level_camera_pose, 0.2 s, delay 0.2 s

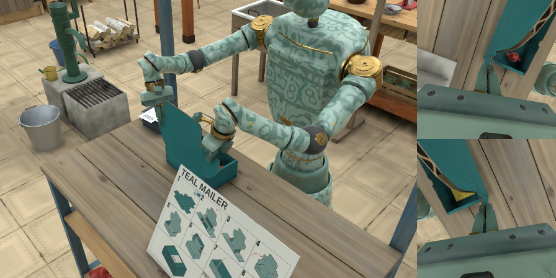R -174 819 1181, 14 95 -29, -87 -2 -49, 2. L -1 817 973, -26 94 20, 63 1 77, 2. Base. Camera 1001, 0 61 80, 100 1 0
R456705545514595471413498451002 L500704493474594520563501577002 B500500500

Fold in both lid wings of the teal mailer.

R468705540491595470402497520000 L507704492467595501503500600000
